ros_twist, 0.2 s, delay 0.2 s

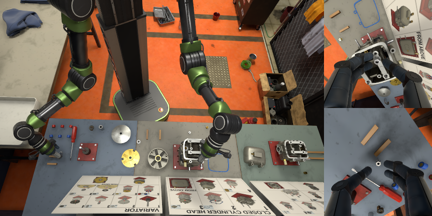R 323 -618 51, 0 0 -100, -94 -33 0, 25, tips 0 -22 145, 12 20 147, -12 20 147. L 709 15 250, -1 1 -100, 51 -86 -1, 19, tips 0 18 146, 12 -18 147, -12 -18 147. Base. Camera 740 -253 1080, -34 23 -91, 48 88 4

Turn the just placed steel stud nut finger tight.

right_twist: {linear: {x: 0.002, y: 0.000, z: 0.000}, angular: {x: 0.00, y: 0.00, z: 0.00}}
right_gripper: {position: 0.026}
right_thumb: {thumb_x: 0.000, thumb_y: 0.000, thumb_z: 0.000}
right_index: {index_x: 0.000, index_y: 0.000, index_z: 0.000}
right_middle: {middle_x: 0.000, middle_y: 0.000, middle_z: 0.000}
left_twist: {linear: {x: 0.000, y: 0.000, z: 0.000}, angular: {x: 0.00, y: 0.00, z: 0.00}}
left_gripper: {position: 0.019}
left_thumb: {thumb_x: 0.000, thumb_y: 0.000, thumb_z: 0.000}
left_index: {index_x: 0.000, index_y: 0.000, index_z: 0.000}
left_middle: {middle_x: 0.000, middle_y: 0.000, middle_z: 0.000}
cmd_vel: {linear: {x: 0.000, y: 0.000}, angular: {z: 0.00}}
